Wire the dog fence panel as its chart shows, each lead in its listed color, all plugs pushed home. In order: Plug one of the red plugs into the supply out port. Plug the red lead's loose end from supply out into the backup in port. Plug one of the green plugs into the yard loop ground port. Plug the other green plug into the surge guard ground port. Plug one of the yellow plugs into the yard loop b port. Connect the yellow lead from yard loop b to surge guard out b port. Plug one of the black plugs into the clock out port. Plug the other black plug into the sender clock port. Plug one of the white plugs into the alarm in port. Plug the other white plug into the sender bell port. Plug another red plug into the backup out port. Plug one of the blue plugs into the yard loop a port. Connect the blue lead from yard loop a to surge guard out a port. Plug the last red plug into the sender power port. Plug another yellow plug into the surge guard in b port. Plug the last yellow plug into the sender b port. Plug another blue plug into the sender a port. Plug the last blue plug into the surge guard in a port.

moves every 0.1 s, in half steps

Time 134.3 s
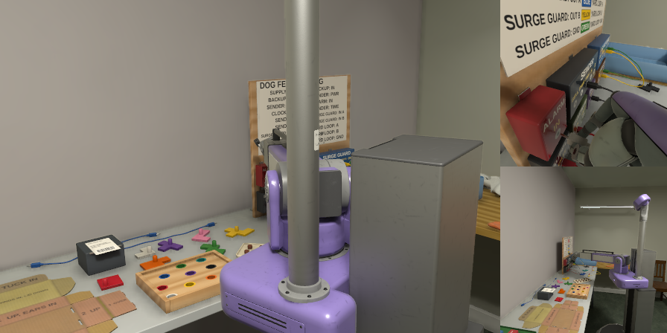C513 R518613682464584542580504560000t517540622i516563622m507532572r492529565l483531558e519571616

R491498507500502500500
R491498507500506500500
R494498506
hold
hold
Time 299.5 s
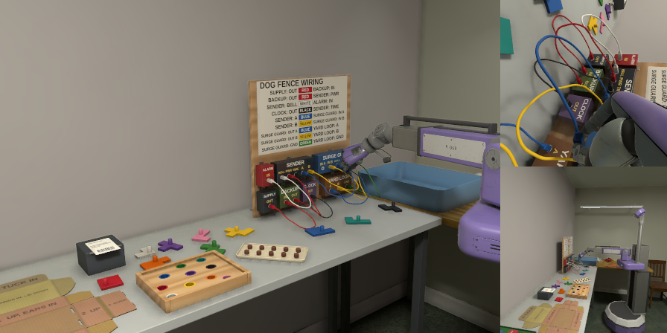C513 R596612713490569572405514473000t515540621i516563622m507533570r492529565l483531557e634570663

R466502529501460498500
R465504531501460498500
R464504532501462498500
R463504531500472500500
R465504528500482500500
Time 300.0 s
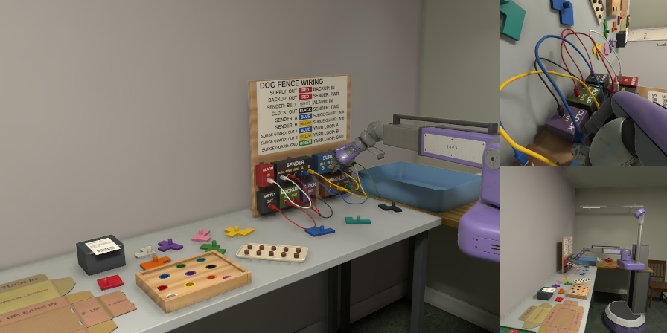C513 R586613721469569566418516445000t515540621i516563622m507533570r492529565l483531557e630570681

R476502516t501512495i502488497r499500498
Rt501507497i501493498
Rt501506498i501494499
Rm500500501r500501499l500500501
Rl500500502
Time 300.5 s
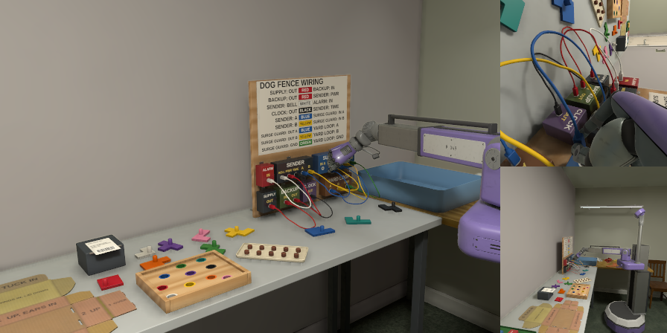C513 R582613723467569565420516442000t515540621i516564622m507533570r492529564l483531557e627571684

Rm500500502
hold
hold
hold
R498498503
R495498509
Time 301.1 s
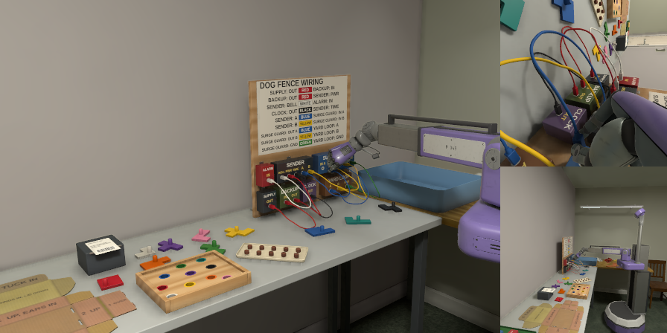C513 R582614723467569565420516442000t515539622i516563622m507533572r492529565l482531558e627571685

R493498512
R492498514
R493498512
R494498510
R495498509
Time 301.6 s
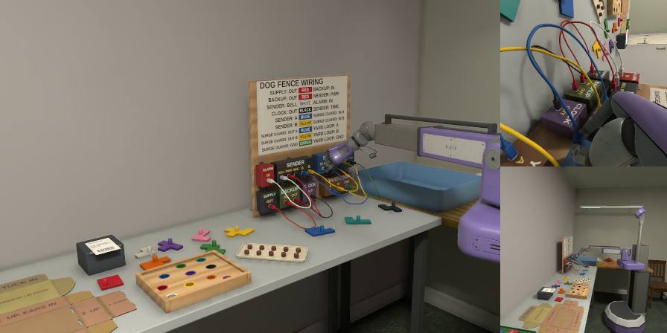C513 R580614727467569565420516442000t515539622i516563622m507533572r492529565l482531558e625571688

R495498509500498500500
R495498509500496500500
R495498509500496500500
R497498505500496500500
hold
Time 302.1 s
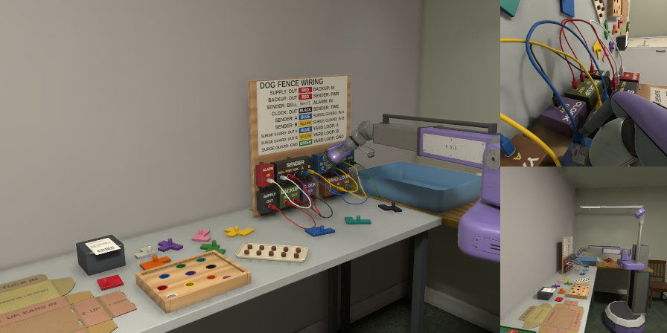C513 R579614729465569564422516440000t516539622i516563622m507533572r492529565l482531558e624571691

Rt501509496i501493498l501500501
Rt501511496i501491498m500500499l501500500
Rt500512495i501489497m500500498
Rt500506498i501494499
Rt500510496i501489498m500499500
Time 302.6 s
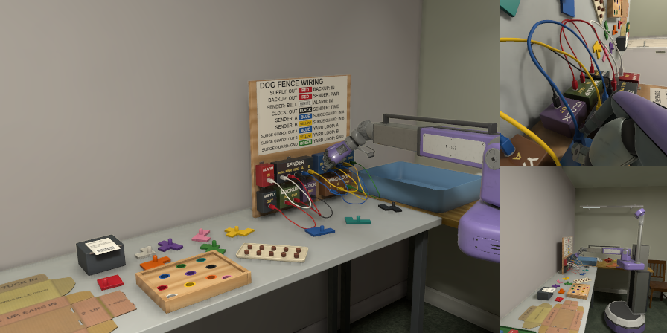C513 R579614729465569564422516440000t515541621i516564622m507533571r492529565l483530558e624571691

R500498500t501512495i502486497
R499496502500498500500t501514494i502483496
R498496503t502518492i503481495m500500499
R496498507500496500500t502522489i503479493
R495500509500494500500t503525487i504476492r500500498
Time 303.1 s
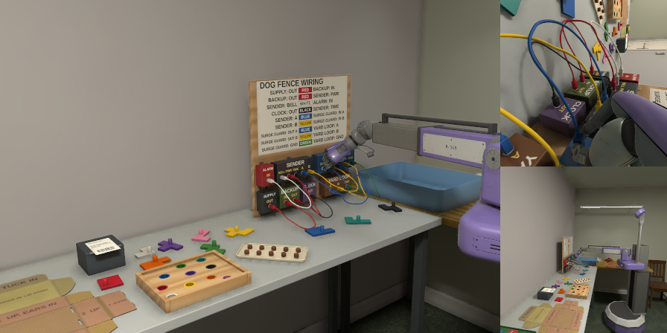C513 R578613729463569563423516438000t515540621i516562622m507532571r492529564l483530558e624571693

R494500510500492500500t504527485i505473490l501501500
R493500512500492500500t504529483i506470488
R492502514500492500500i504469487
R493502515500492500500t502527484l501500500
R493502515500494500500t501526485
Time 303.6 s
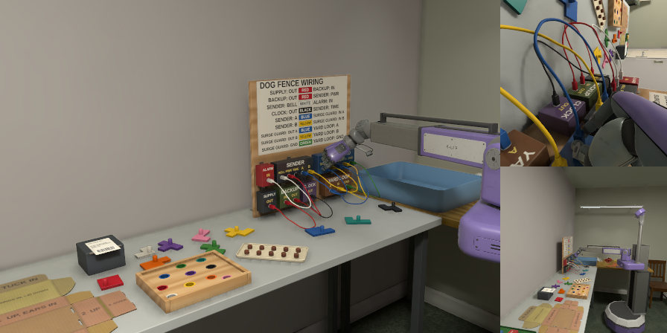C513 R577613731459569560428516433000t518543620i516562622m507532570r493529564l483531557e623571698

R491502515502496501500
R488504516
R489504514500498500500
hold
Rt500525486m500500499
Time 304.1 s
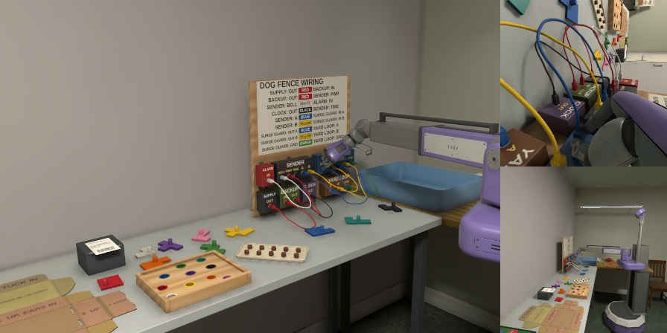C513 R577613732458569558430516431000t520544619i516563622m507532570r493529563l483531556e623571700

hold
R491506511t499519490i504476492
R497504505t499507497i501491498m500500501
R503504499t499500500i500499500r500500501l500500501
R502504497t499499500i500499500r500500501l500500501
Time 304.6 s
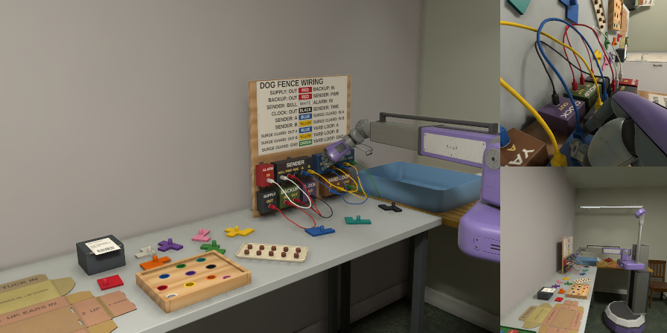C513 R577613732458569559429516431000t520542620i515566623m507532571r493529564l483531557e623571699

R502504497i500499500r500500499l501500500
R502500497t500499500i500499500r500500499l500500499
R505498496t500498500i500502500
R507488492
R509478489
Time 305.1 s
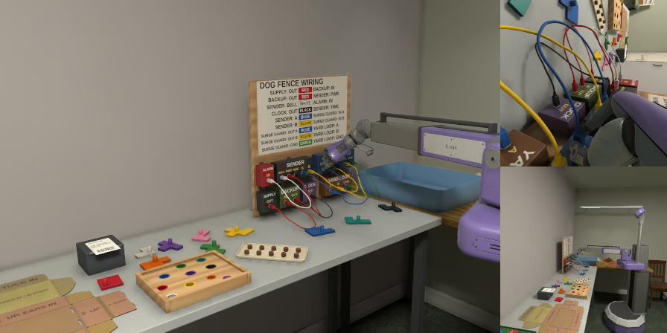C513 R578613731458569559429516431000t520540620i515568623m507532571r493529564l482531556e624570698

R514464480
R520452470
R531436456t499496501m500501503r499500503l500500502
R540424445t497492502m500502506r499499506l500500508
R547420437t496492502i500499500m500502507r499501510l500501510
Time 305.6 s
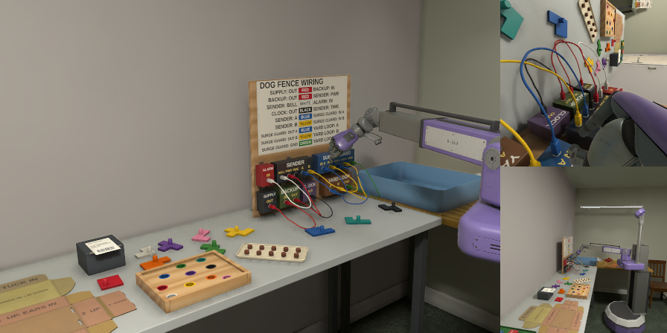C513 R585598721458569559429516431002t518534621i515568623m507534575r492529568l482531561e630559690

R548422436t497494501m499502510r499502506l500501505
R546428439i500498500m499501506r500501504l501500505
R540438445t499498500m499502507r500501503l500500505
R533450452r500501503
R525462466r500501503
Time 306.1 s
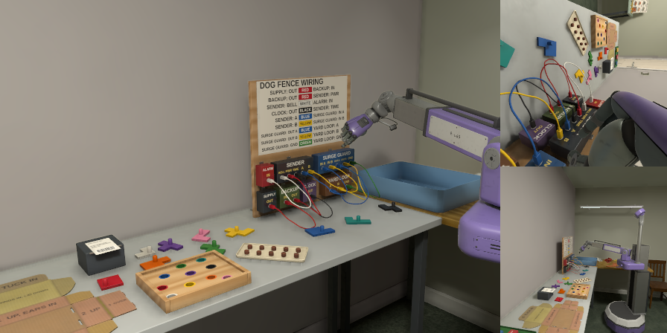C513 R595583707458569559429516431007t516530622i515566623m506536586r492531576l482531569e639545675

R514480480l500501502
Rm500500501
R501498498
hold
hold
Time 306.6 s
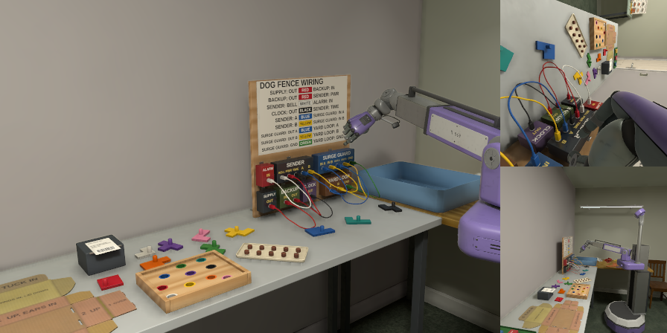C513 R596581706458569559429516431007t516530622i515566623m506536587r492531578l482532570e641543673

hold
hold
hold
hold
hold
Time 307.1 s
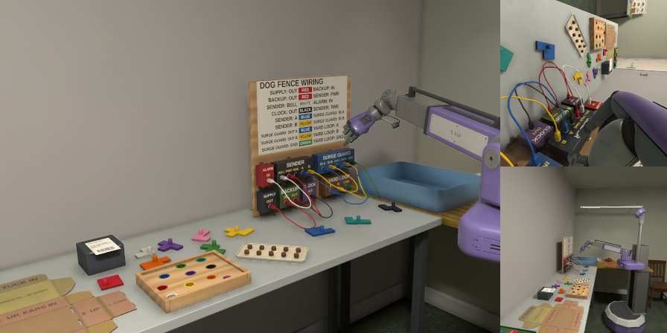C513 R596581706458569559429516431007t516530622i515566623m506536587r492531578l482532570e641543673

done
